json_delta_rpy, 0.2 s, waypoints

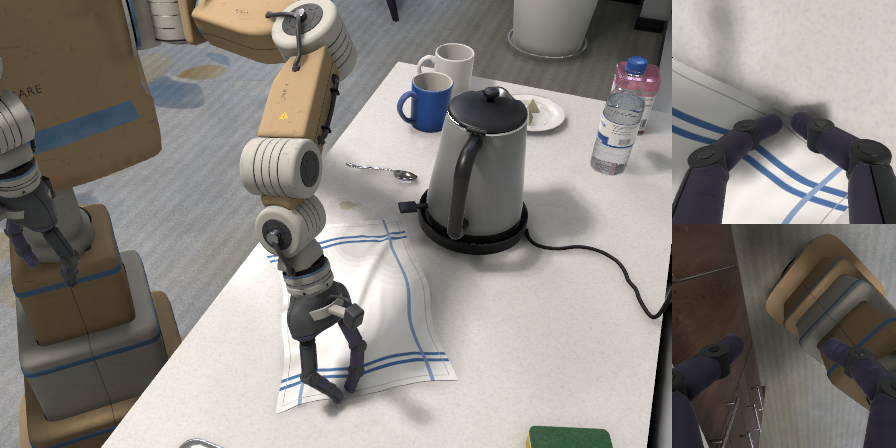R 284 11 1006, 0 -1 -100, -79 -61 1, 59, tips 0 -38 146, 0 37 147. L 567 339 926, 42 12 -90, 37 -93 5, 6, tips 0 14 147, 0 -9 146. Camera 1088 138 1690, -71 26 -65, 36 93 -2

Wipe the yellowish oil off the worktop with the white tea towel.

{"right": {"position": {"x": 0.5, "y": -0.6, "z": -0.1}, "rotation": {"roll": 0.4, "pitch": -0.2, "yaw": 17.0}, "thumb": {"thumb_x": 0.0, "thumb_y": -0.3, "thumb_z": 0.0}, "index": {"index_x": 0.0, "index_y": 0.4, "index_z": 0.0}}, "left": {"position": {"x": -6.8, "y": -38.4, "z": -7.0}, "rotation": {"roll": -0.8, "pitch": 2.4, "yaw": -4.5}, "grip": 0.13, "thumb": {"thumb_x": 0.0, "thumb_y": 10.5, "thumb_z": 3.1}, "index": {"index_x": 0.0, "index_y": -0.2, "index_z": 0.5}}}
